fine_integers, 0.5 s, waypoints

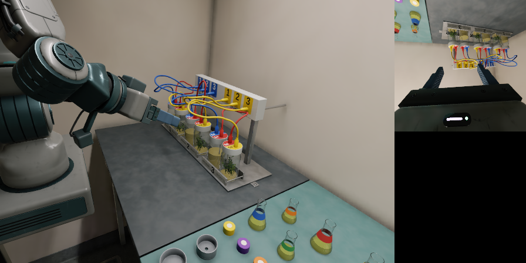R 331 -185 314, 80 30 -52, -35 94 0, 80. Base. Camera 166 -609 495, 48 76 -43, 86 -51 6
33136,-18464,31394,-3801,20851,2130,8043,0,0,0

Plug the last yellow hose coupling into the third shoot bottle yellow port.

done
